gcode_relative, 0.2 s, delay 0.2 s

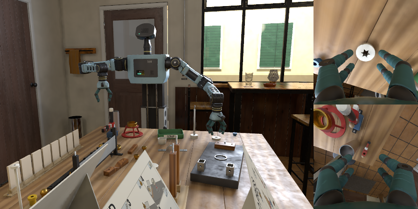R 401 -232 238, 0 1 -100, 41 -91 -1, 59, tips 19 -38 131, 19 37 131, -19 38 131, -19 -38 131. L 408 549 50, 0 0 -100, 47 -88 0, 56, tips 19 36 131, 19 -36 131, -19 -36 131, -19 36 131. Base. Camera 1966 551 514, -95 -24 -18, -24 97 -1

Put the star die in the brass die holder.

T2 G91 G1 X0.0 Y0.0 Z0.0 A0.0 B0.0 C0.0 S56.0
